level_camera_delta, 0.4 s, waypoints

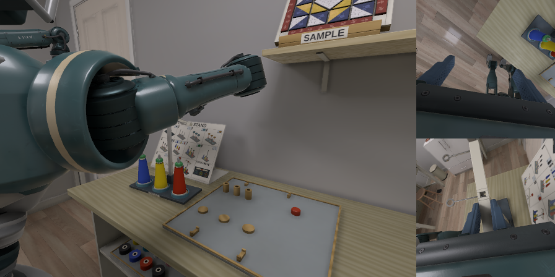R -143 95 853, -79 54 28, 46 23 85, 20. L -581 -14 850, 0 100 0, 98 0 -20, 110. Base. Camera 1217, 0 22 98, 100 1 0

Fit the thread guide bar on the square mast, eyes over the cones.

R497506499505500481480
